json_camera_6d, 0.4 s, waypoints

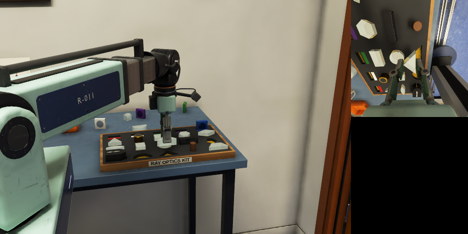R -29 57 1033, 1 94 33, 18 32 -93, 29. Base. Camera 462, -2 -94 -33
{"arm": {"position": [-0.029, 0.057, 1.033], "rotation": [0.983, -0.074, 0.169, 0.184, 0.325, -0.928], "gripper": 0.029}, "base": [0.000, 0.000, 0.000]}

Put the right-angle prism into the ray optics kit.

{"arm": {"position": [-0.023, 0.076, 1.019], "rotation": [0.980, -0.081, 0.184, 0.200, 0.315, -0.928], "gripper": 0.000}, "base": [0.000, 0.000, 0.000]}
